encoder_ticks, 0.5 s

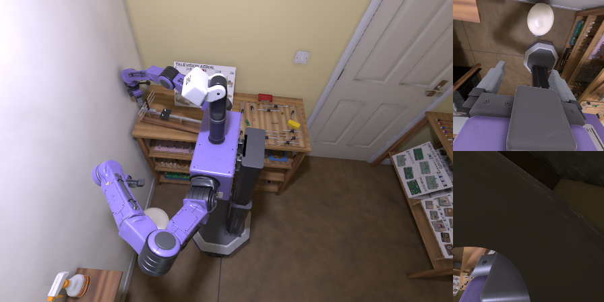R joints 111 16 -14 47 29 -74 -48, 626 -453 135, 0 0 -100, 71 -71 0, 29. L joints 170 53 27 126 -24 -95 74, 380 251 323, 0 0 -100, 0 -100 0, 94. Torso joints 784. Base. Camera -23 563 1233, 3 -56 -83, -99 -13 6
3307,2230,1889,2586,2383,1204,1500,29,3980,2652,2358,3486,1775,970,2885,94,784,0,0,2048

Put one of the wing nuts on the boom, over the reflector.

3331,2226,1881,2651,2370,1253,1475,1,3980,2652,2357,3486,1775,970,2885,94,784,0,0,2048
